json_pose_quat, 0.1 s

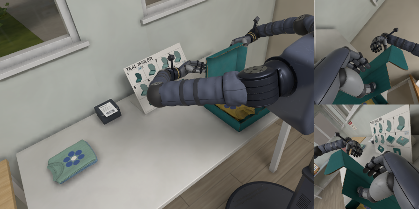R 578 -150 267, -74 64 -20, 66 75 -1, 34, tips 15 22 125, 21 72 125, 4 71 125, -12 72 121, -27 74 110. L 543 100 267, -54 -82 -20, -83 55 1, 34, tips 15 -22 125, 21 -71 125, 4 -71 125, -12 -72 122, -27 -74 109. Base. Camera -322 664 902, 74 -24 -63, -41 -90 -14
{"right": {"position": [0.578, -0.150, 0.267], "rotation": [0.592, -0.274, -0.725, -0.219], "gripper": 0.034, "thumb": [0.015, 0.022, 0.125], "index": [0.021, 0.072, 0.125], "middle": [0.004, 0.071, 0.125], "ring": [-0.012, 0.072, 0.121], "little": [-0.027, 0.074, 0.110]}, "left": {"position": [0.543, 0.100, 0.267], "rotation": [0.558, 0.369, -0.681, 0.297], "gripper": 0.034, "thumb": [0.015, -0.022, 0.125], "index": [0.021, -0.071, 0.125], "middle": [0.004, -0.071, 0.125], "ring": [-0.012, -0.072, 0.122], "little": [-0.027, -0.074, 0.109]}, "base": [0.000, 0.000, 0.000]}

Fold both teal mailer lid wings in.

{"right": {"position": [0.577, -0.151, 0.268], "thumb": [0.016, 0.022, 0.125]}, "left": {"position": [0.543, 0.100, 0.268], "rotation": [0.557, 0.371, -0.681, 0.298], "index": [0.021, -0.072, 0.125]}}
